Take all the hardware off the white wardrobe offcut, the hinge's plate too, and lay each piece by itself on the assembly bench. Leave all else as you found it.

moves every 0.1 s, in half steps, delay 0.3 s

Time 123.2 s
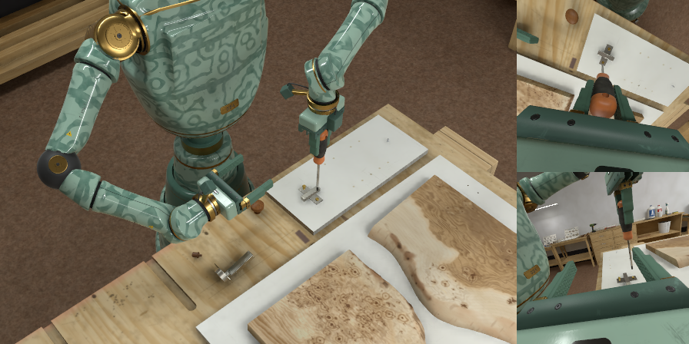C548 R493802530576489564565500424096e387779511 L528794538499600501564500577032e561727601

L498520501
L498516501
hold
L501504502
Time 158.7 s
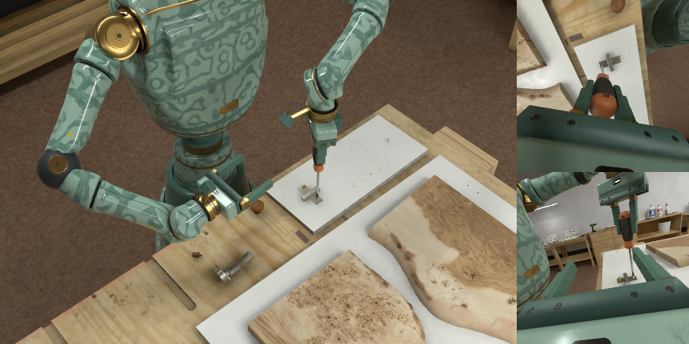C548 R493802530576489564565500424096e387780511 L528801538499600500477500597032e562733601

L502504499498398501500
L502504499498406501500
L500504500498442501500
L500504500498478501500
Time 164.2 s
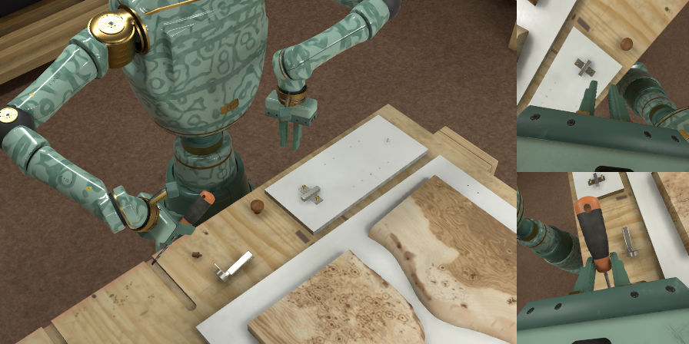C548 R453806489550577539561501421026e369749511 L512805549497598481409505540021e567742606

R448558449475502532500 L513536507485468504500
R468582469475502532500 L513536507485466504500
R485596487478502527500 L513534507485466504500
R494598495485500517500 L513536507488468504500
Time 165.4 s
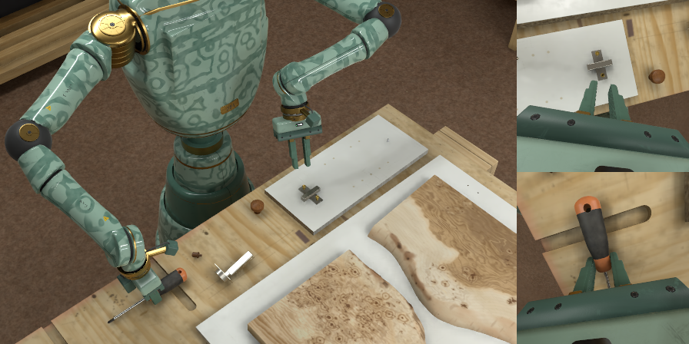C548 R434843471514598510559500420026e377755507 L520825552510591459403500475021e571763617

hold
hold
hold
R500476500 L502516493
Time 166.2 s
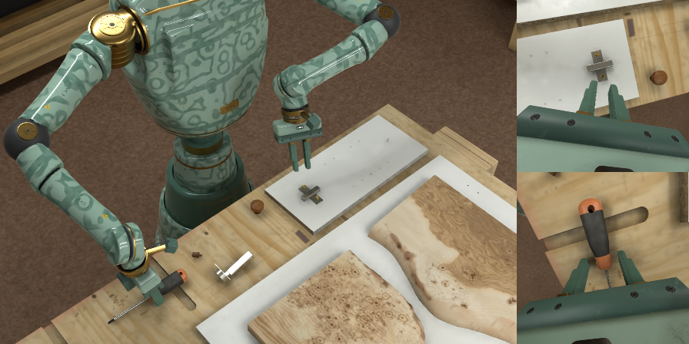C548 R434839470514598510560500420050e377755507 L520828551510591459403500475021e571764617

R501462502 L502514493
hold
hold
hold
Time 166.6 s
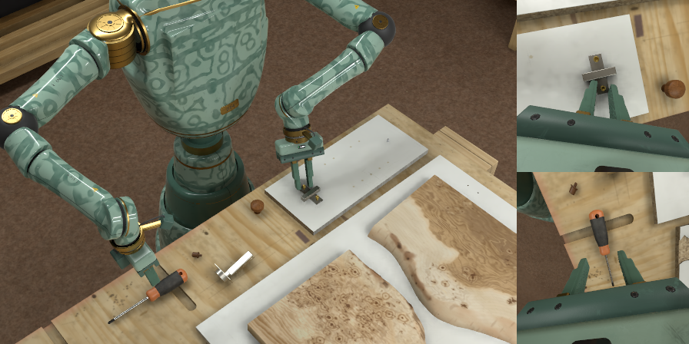C548 R434820470514598510560499420050e371749509 L521838546511591459403500474021e568768614

L500498503500500500480
hold
R500498500
hold
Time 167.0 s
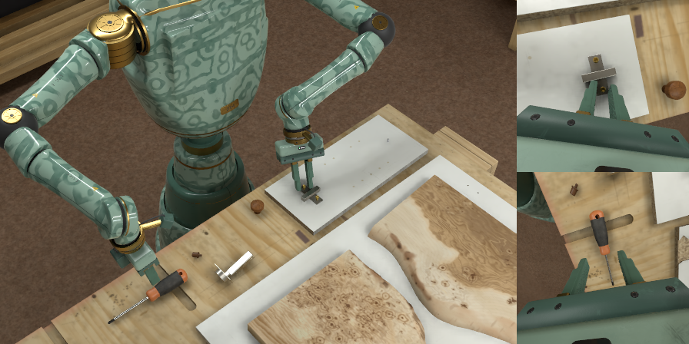C548 R434820471514598510560500420050e371748509 L521838546511591459403500475021e568768614

L500494500
L500482500
L500464500
L498448501
L498454501
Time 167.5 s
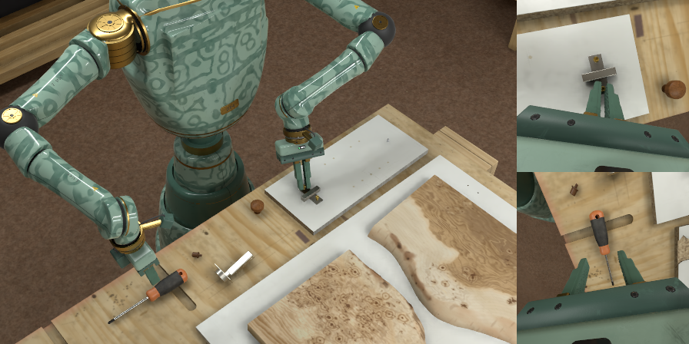C548 R434820470514598510560500420050e372748509 L521838546511591459403500475008e568768614

L500478503
L500494500
hold
hold
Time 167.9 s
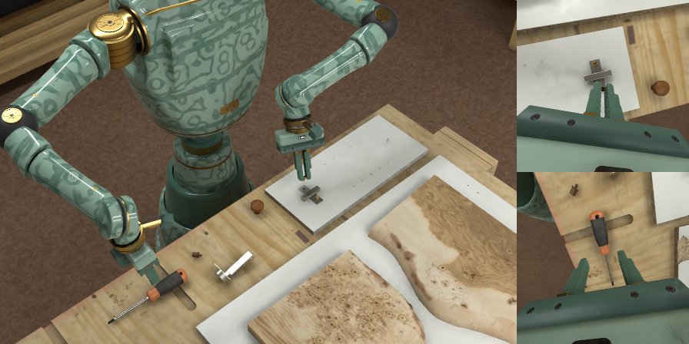C548 R434820470514598510560500420050e372748509 L521829546511591459403500475008e570762613

R490490510500516497500 L498494501
R482482516501530494500 L493488498
R480480520501534492500 L460490475493512501500
R480480520501536492500 L428498450487524500500
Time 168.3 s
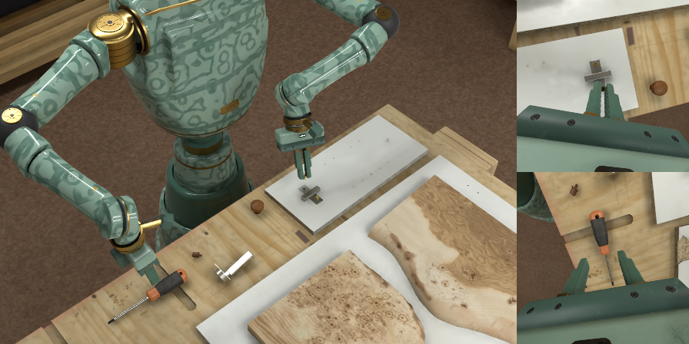C548 R434820470514598510560500420050e372748509 L521828546511591459403500475008e570762613

R478480517501536492500 L412502439484530499500
R478480517501536492500 L408500437483530501500
R479478519503536490500 L408498440483530501500
R480478520503534490500 L409498442484530502500e447516458
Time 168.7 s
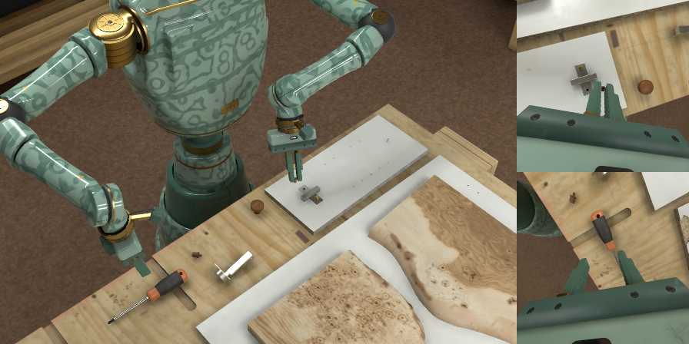C548 R431816474520598507541498409050e363747515 L516827542508589455402499481008e566763608

R481480518501534492500 L408498440484530502500e445514459
R481482518501534492500 L409500442483532501500
R479480519501536492500 L413504444483532501500
R478478517501536492500 L422512449484528502500
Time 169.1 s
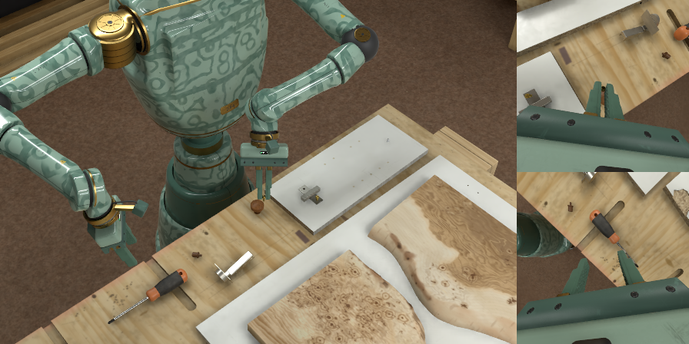C548 R425811478529596501511498401050e355745523 L493827526495583444400498506008e554767597

R478480517501534492500e470500543 L447534468488518501500
R481482518501532492500e477506538 L472556484
R489488511502520496500 L489560493
L499550498e484524505
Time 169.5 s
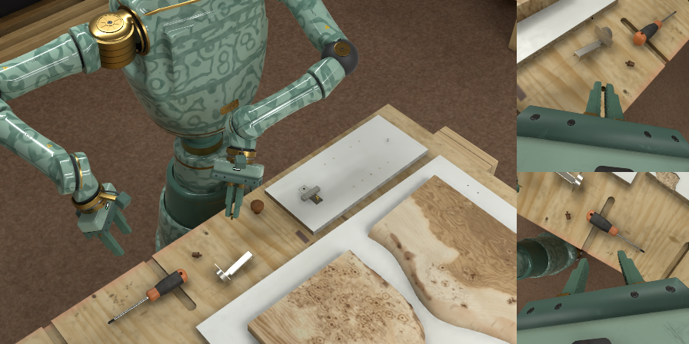C548 R421807482534594493483498401050e348743532 L475829514481576438404500528008e542772590

R500500500500500500500 L503530500
L503510500500502500500
L500500503
hold
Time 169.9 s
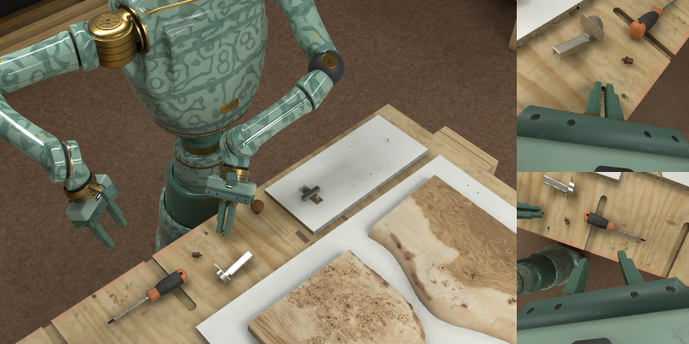C548 R418805484535593488468500405050e344744537 L471840512479574436405500531008e536779591

hold
hold
L500498500500500500515
L500498500500500500512
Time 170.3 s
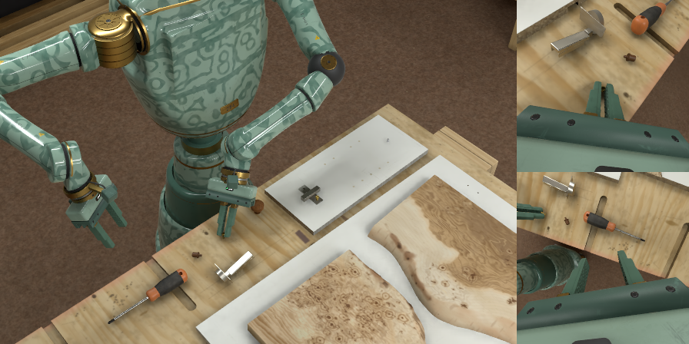C548 R418805484535593488468500405050e344744538 L471841512479574436405500532008e536780591

hold
hold
L501478502503492500500
L504438502507482499500
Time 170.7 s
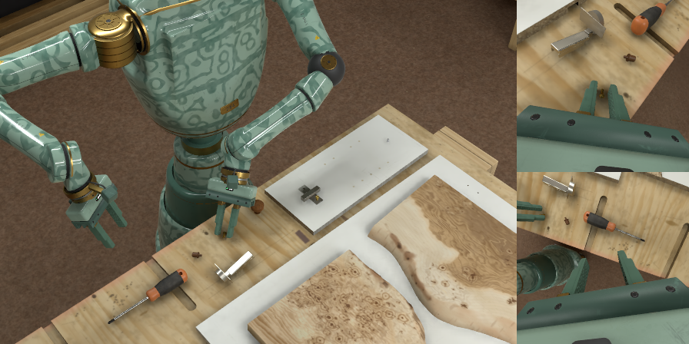C548 R418805484535593488468500405050e344744538 L471841511479574436405500532020e536779591

L513420507510474500500
L528430516513472500500e518430481
L552454528514472502500e530418487
L575478538514472502500e545430503
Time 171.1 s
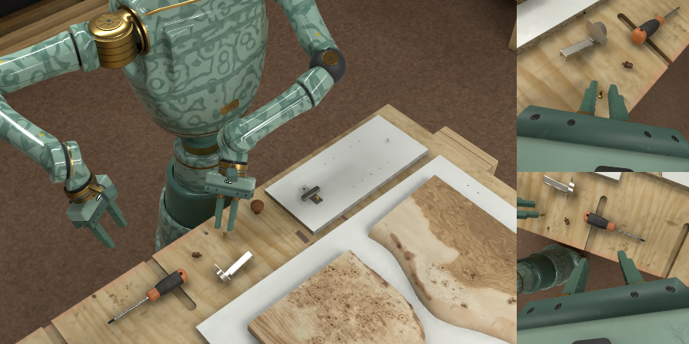C548 R418805484535593488468500405050e344744538 L472833512484576437403499523020e537776589

L588494545513470500500e553458519
L595498550513470500500
L595500550513472500500
L595502550516472501500
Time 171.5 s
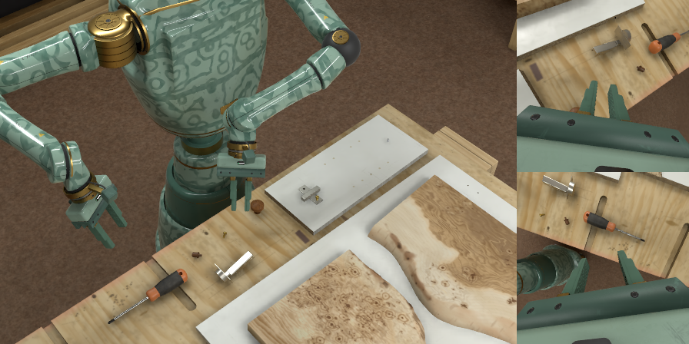C548 R418805484535593488468500405050e344744537 L484824519496582443400497502020e543761588

L595502553516472501500
L596502552513470500500
L595502553513470500500
L595502553514472499500
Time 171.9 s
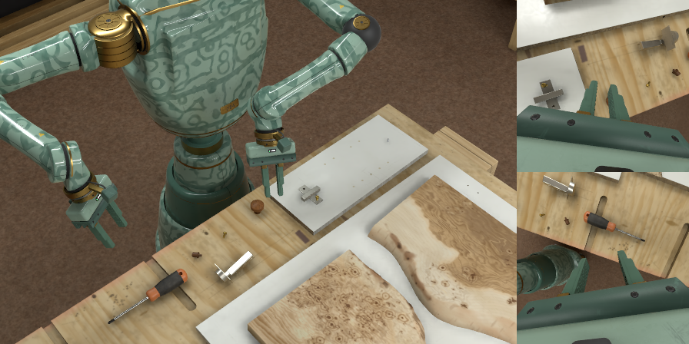C548 R418805484535593488468500405050e344744538 L505824530507587452402497481020e556757595

L573500542513478500500
L536500520506488501500
hold
hold
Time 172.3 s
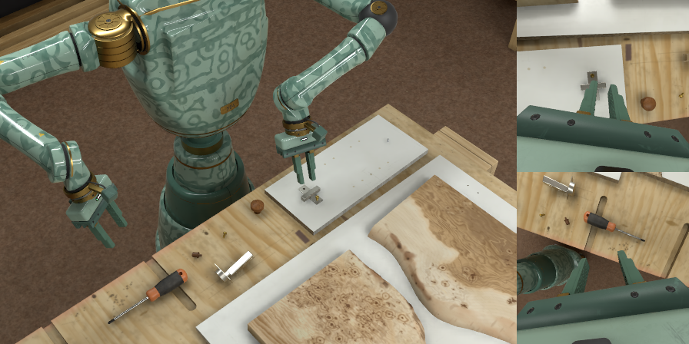C548 R418805484535593488468500405050e344744538 L524825541515591462408499461020e567754606

hold
L501500502
hold
L501502502
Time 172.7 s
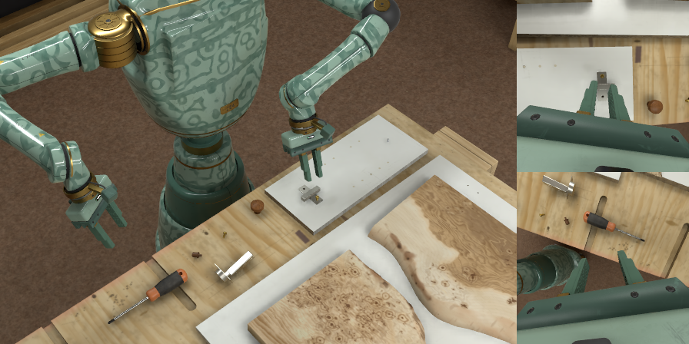C548 R418805484535593488468500405050e344744538 L526825542516592464409500458020e569753609

hold
L501500502
hold
hold
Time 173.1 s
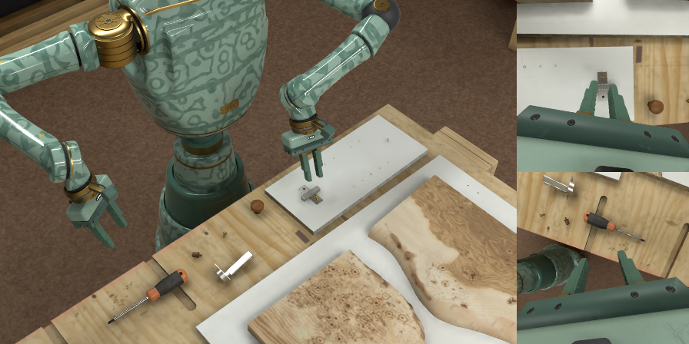C548 R418805484535593488468500405050e344744538 L527825542516592464409500458020e569753609

L506532488
L510564477502500499500e485534487
L510564477
L508546481
L504524492
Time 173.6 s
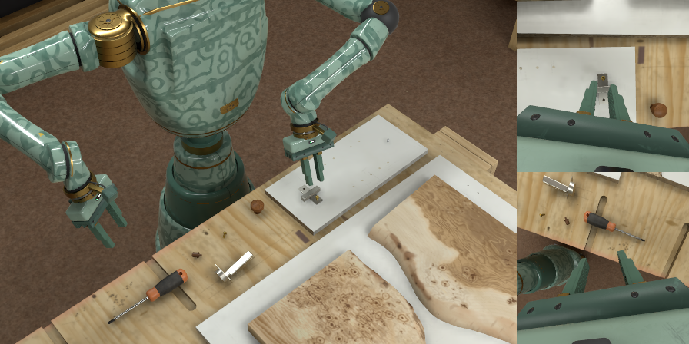C548 R418805484535593488468500405050e344744538 L527828541516592464409500458020e568755609

L502506499
hold
hold
hold
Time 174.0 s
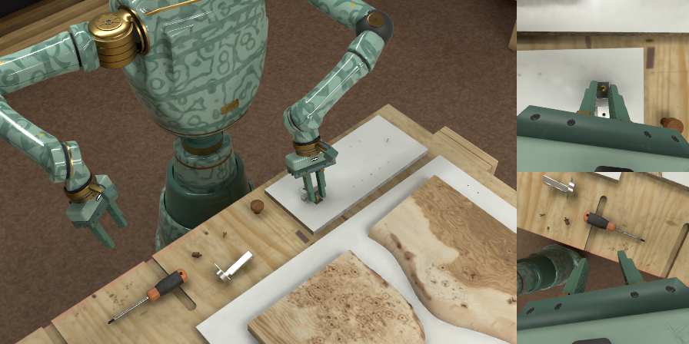C548 R418805484535593488468500405050e344744538 L529838537517592465409501458020e565761607

hold
L497498500
hold
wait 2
L500498500500500500480
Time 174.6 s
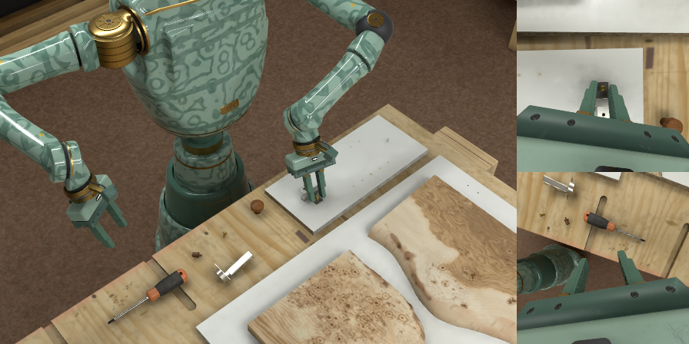C548 R418805484535593488468500405050e344744538 L529838537517592465409500458020e565761606

hold
hold
hold
L500494500
L500482500
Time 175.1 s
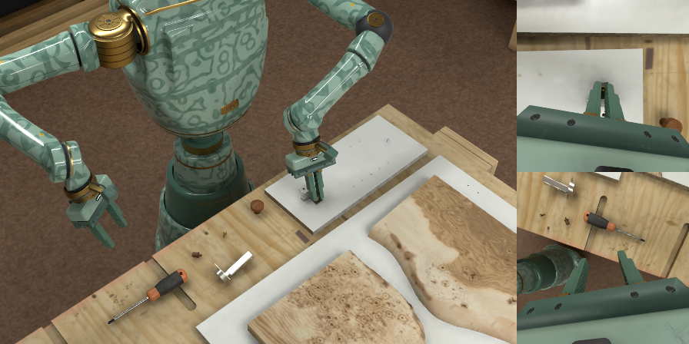C548 R418805484535593488468500405050e344744538 L529838537517592465409500458008e565761606

L498466501
L500450503
L501454502
L501476502
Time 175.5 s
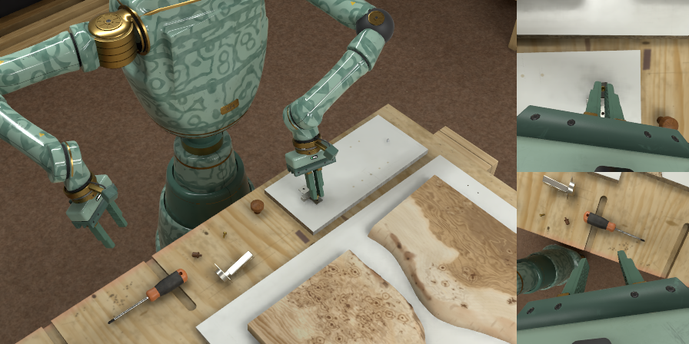C548 R418805484535593488468500405050e344744538 L529836537517592465409500458008e565760606

hold
hold
L500494500
L494490499498504501500
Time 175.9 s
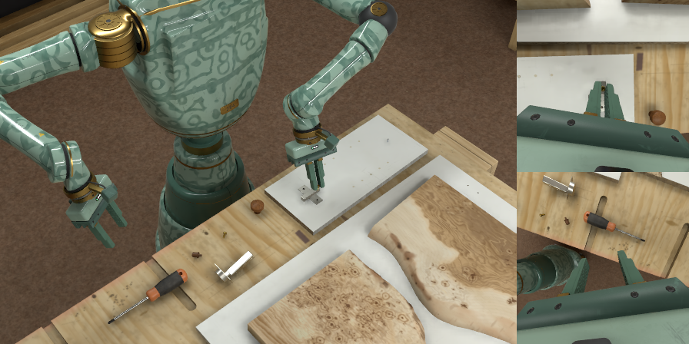C548 R418805484535593488468500405050e344744538 L529828537517592465409500458008e567755607

L474492490496516501500
L454498480490528500500
L443500476487534500500
L439500477486534501500
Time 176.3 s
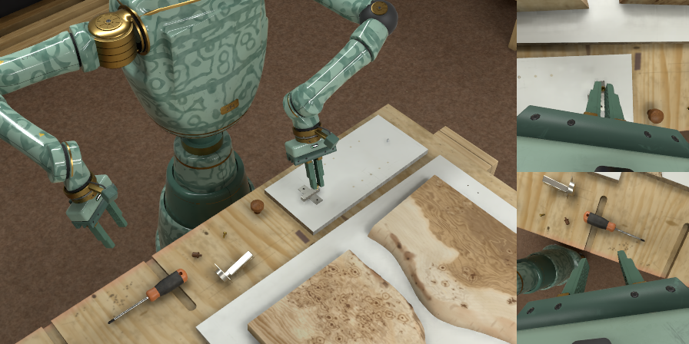C548 R418805484535593488468500405050e344744538 L528827537515592464408500460008e567754607

L439500477487534503500
L442500477488536501500
L442500477487536500500e485508487
L440500478486534501500e485508487
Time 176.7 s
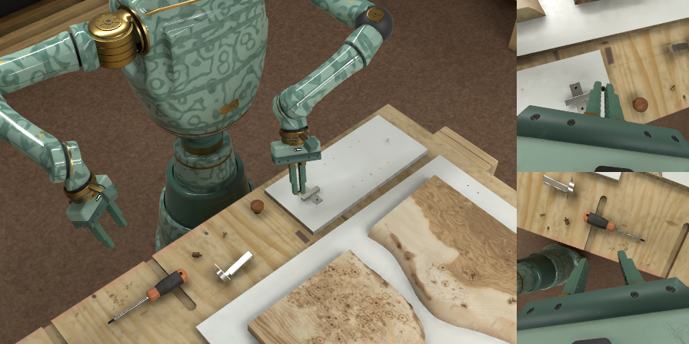C548 R418805484535593488468500405050e344744538 L515827531505588453401497484008e564757604

L441500480486534501500
L443500479488534501500
L440498478488536501500
L441500480487534500500
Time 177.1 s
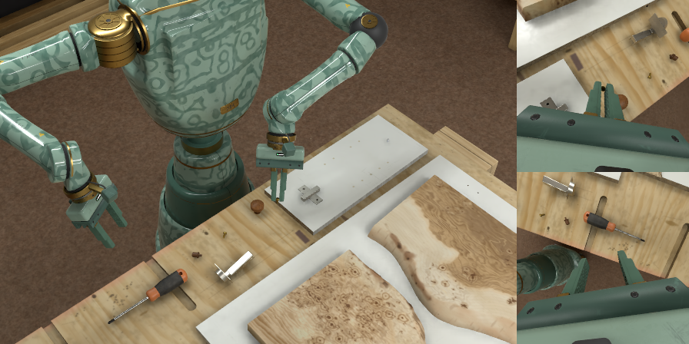C548 R418805484535593488468500405050e344744537 L502827526491583445401496511008e561759601

L444504483486534501500
L449512484488532501500
L466536489493520501500
L484556495496508501500
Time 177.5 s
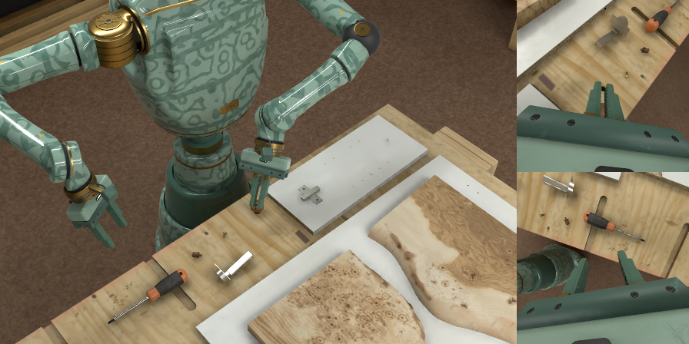C548 R418805484535593488468500405050e344744537 L489827521476578442407499537008e556762598

L494560499498502501500e484538502
L501550502
L501528502
hold
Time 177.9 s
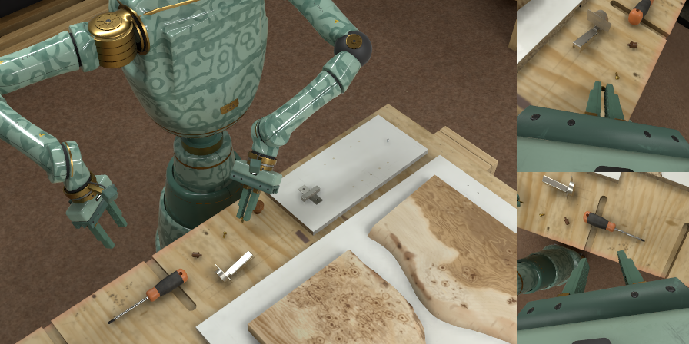C548 R418805484535593488468500405050e344744537 L483836519467574442413500549008e552769596

hold
hold
hold
L501502502500500500514
L501502502500500500512
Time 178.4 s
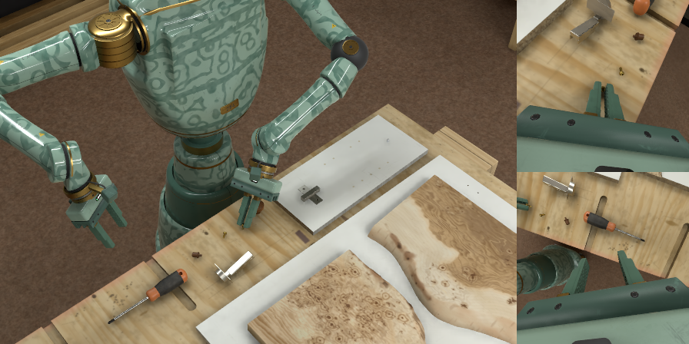C548 R418805484535593488468500405050e344744538 L483841519467574441413500549008e550773596

hold
hold
L498474501503504498500
L500432503506510495500
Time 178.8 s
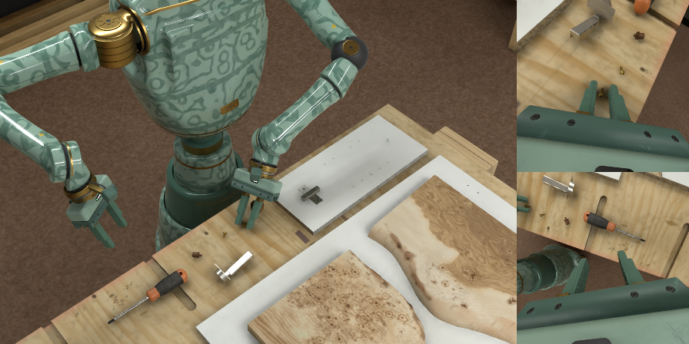C548 R418805484535593488468500405050e344744538 L483842519467574441413500549020e550773597

L513416510509514493512
L532430521511516491500
L556452533511516491500
L580476544511516491500e546436533
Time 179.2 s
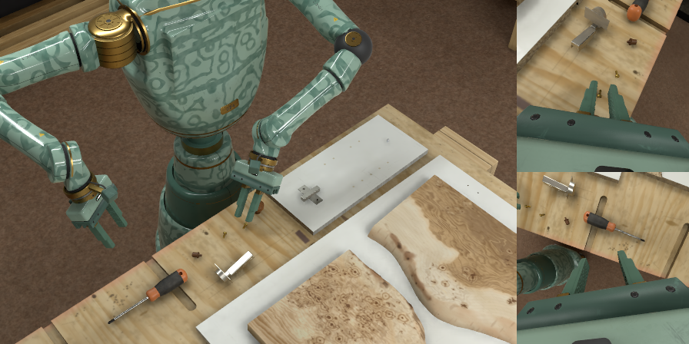C548 R418805484535593488468500405050e344744538 L483832519466577445415501553020e552766595

L593492552511516491500
L597496553511516491500
L596498555511516491500
L599498555511516491500
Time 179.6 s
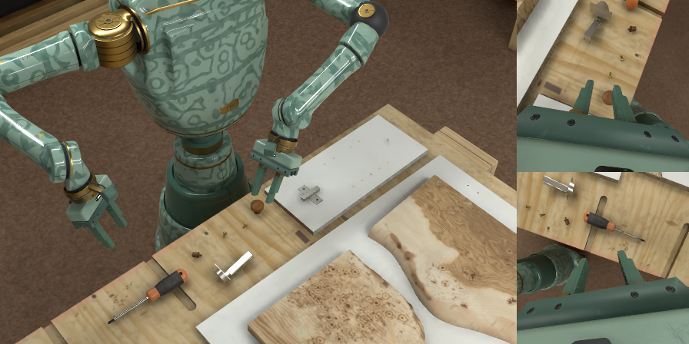C548 R418805484535593488468500405050e344744538 L497824527466583456422502563032e560750598

L599496555511516491500
L599496555511516491500
L574498543509514493500
L536500520
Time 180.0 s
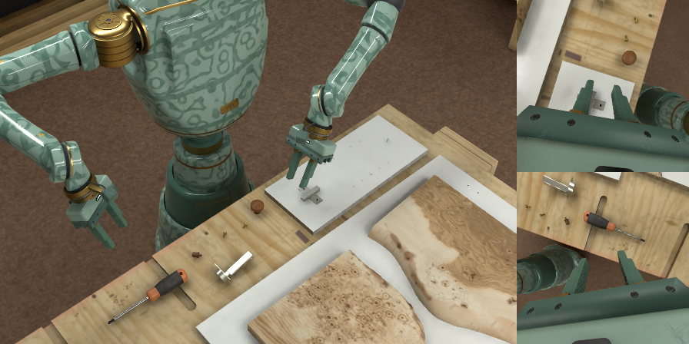C548 R418805484535593488468500405050e344744537 L518824539466588466431501572032e570743611

hold
hold
hold
L488534491
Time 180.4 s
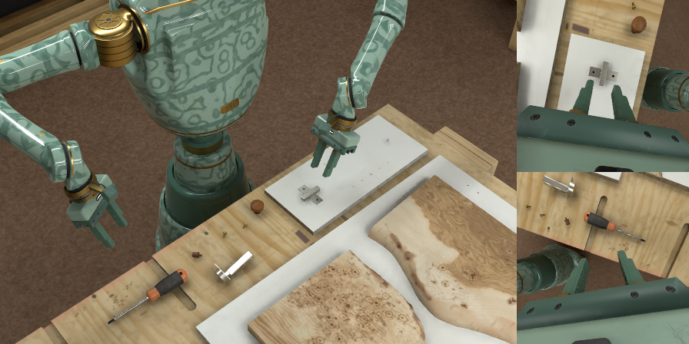C548 R418804484535593488468500405050e344744538 L530823546467590472436501577032e575741620

L476566483
L472568481500498500500
R500500500 L478556484
L489532493500500500500
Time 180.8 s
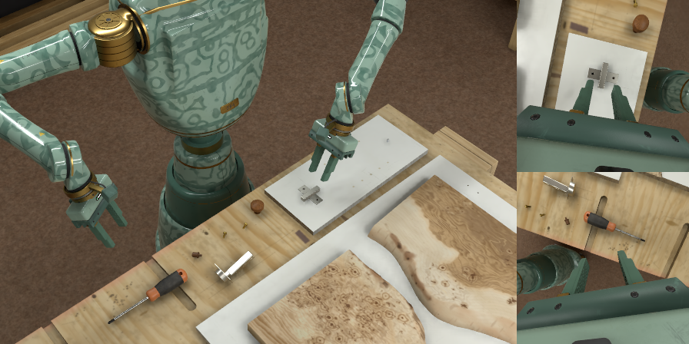C548 R418804484535593488468500405050e344744537 L528829545467591473436500577032e575743618

hold
hold
hold
L500500500500500500468
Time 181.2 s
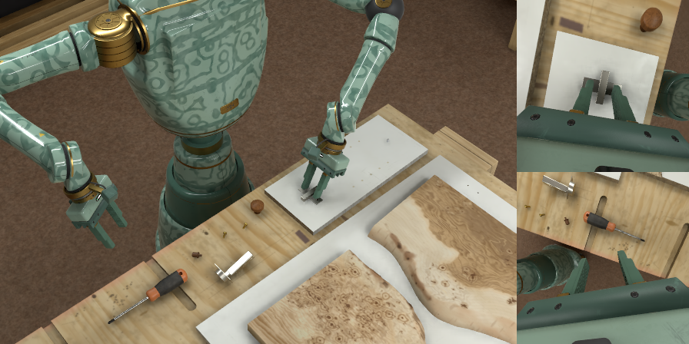C548 R418805484535593488468500405050e344744537 L525838542467591474436499577032e571751612

hold
L498498501
hold
hold
L500488500
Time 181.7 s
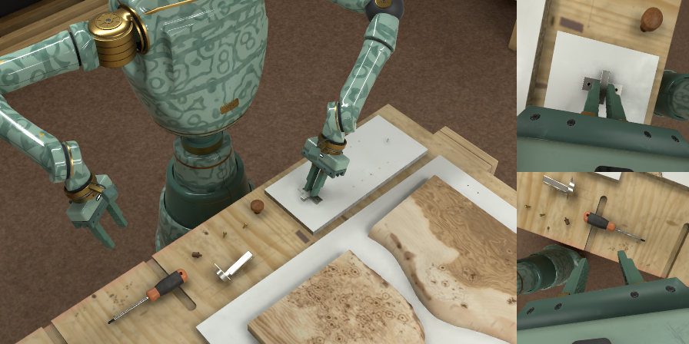C548 R418805484535593488468500405050e344744537 L525838542467591473436499577012e571751612

L500476500
L500462500
L500454503
L498468501
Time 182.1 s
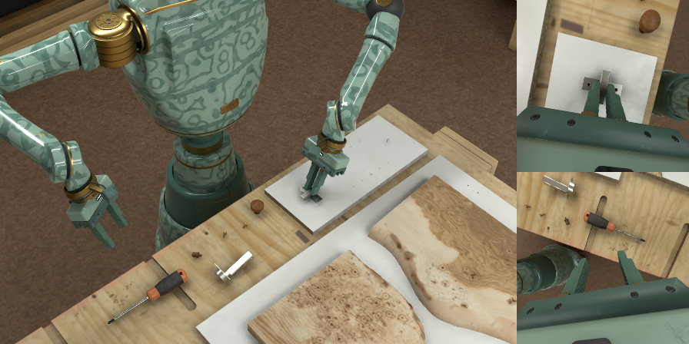C548 R418805484535593488468500405050e344744537 L525836542467591473436500577012e571750612

hold
hold
hold
L478498469e479498466
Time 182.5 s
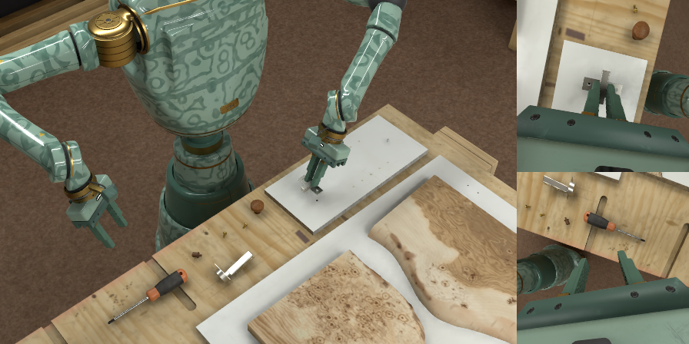C548 R418805484535593488468500405050e344744537 L524829542467591473436500577012e572745614

L455496436
L444496422
L445494423
L448494427
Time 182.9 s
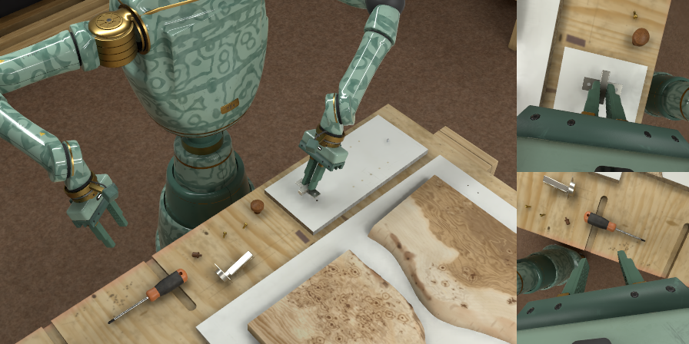C548 R418805484535593488468500405050e344744537 L521829538467591474436499577012e570745611

L448496427
L452504431
L459514441
L475536461
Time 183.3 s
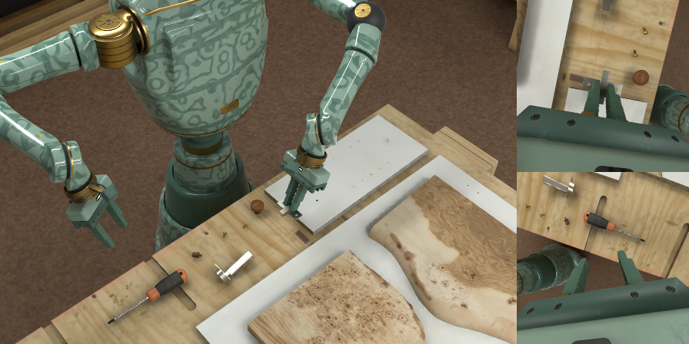C548 R418805484535593488468500405050e344744537 L510829521467591474436499577012e558748596

L488554481
L498554494
L502544499
L501524502
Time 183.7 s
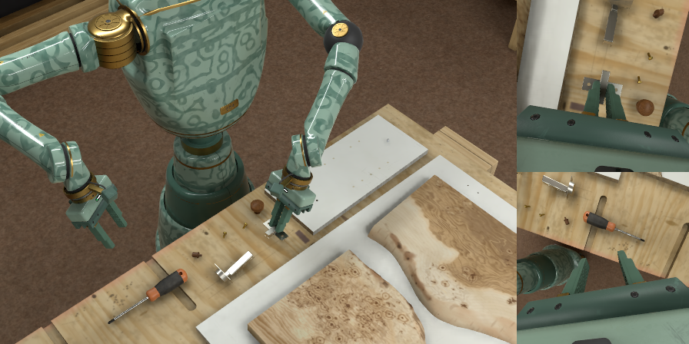C548 R418805484535593488468500405050e344744537 L502833510467591474436499577012e544755587

hold
hold
hold
L501500502500500500514
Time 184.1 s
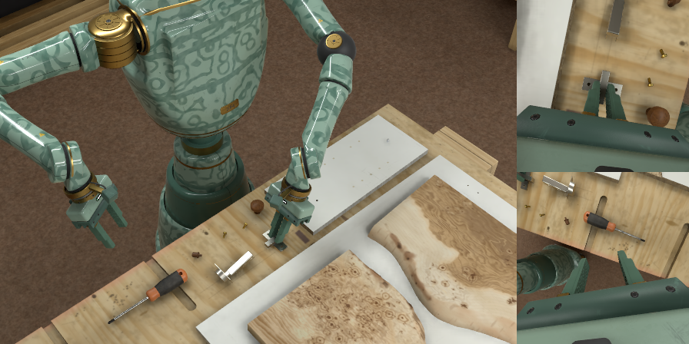C548 R418805484535593488468500405050e344744537 L502842509467591474436499577012e541762586

L501500502500500500507
hold
hold
L500492500500498500500
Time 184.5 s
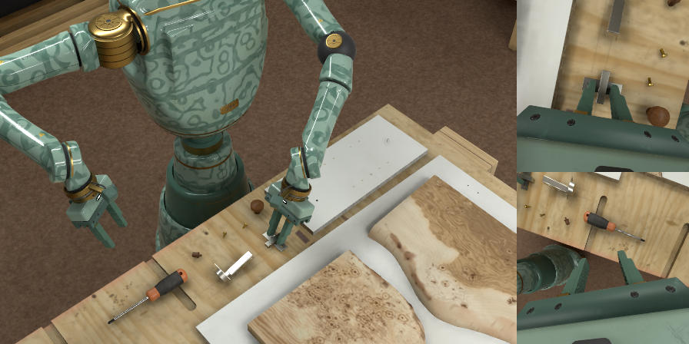C548 R418805484535593488468500405050e344744538 L502842509467591474436499577023e541762586

L500460500500490500500
L500426500500482500531
L500416510500478500500
L498420524500476500500
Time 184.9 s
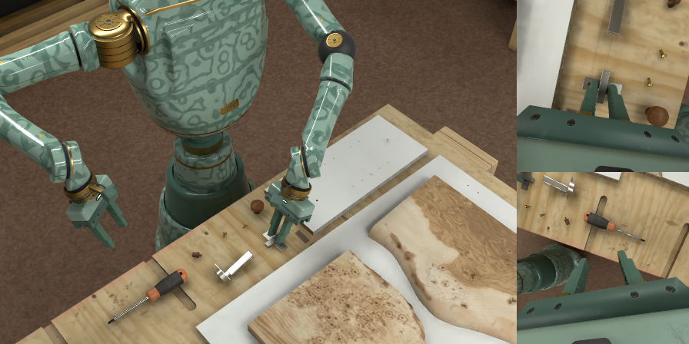C548 R418805484535593488468500405050e344744537 L502841509468591473435499576019e541761586

L499430541500478500500
L499438557500478500500
L499444567500478500500
L497444571501478502500
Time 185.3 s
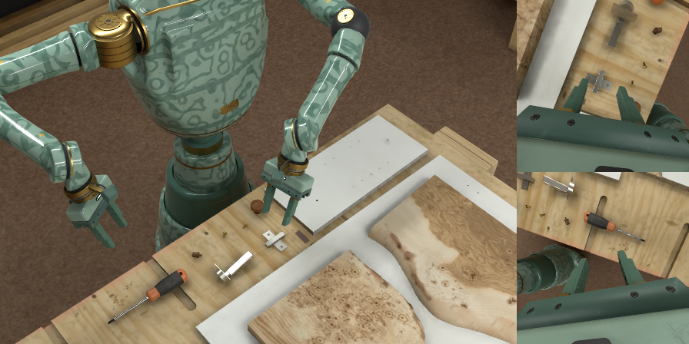C548 R418805484535593488468500405050e344744537 L502823512473591468423500564050e548746588

L497446571501478502500
L497450568500478500500
L498470542
L498490514503496500500
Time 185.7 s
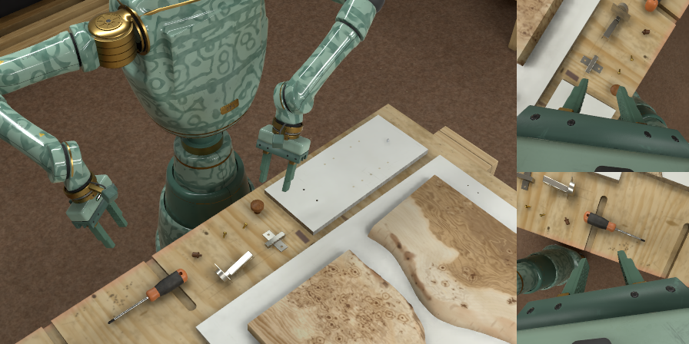C548 R418805484535593488468500405050e344744537 L502810527479591463413500550050e555730595

hold
hold
hold
hold
